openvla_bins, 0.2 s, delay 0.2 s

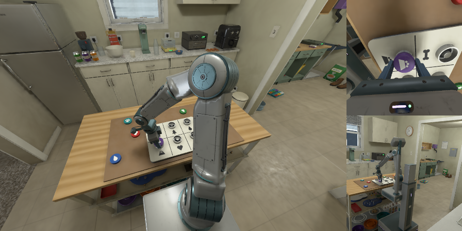R -90 154 685, 21 68 70, -23 -67 71, 58. Base. Camera 651, 0 -72 -69

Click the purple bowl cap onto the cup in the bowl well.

130 130 129 125 121 135 114 128 128 128
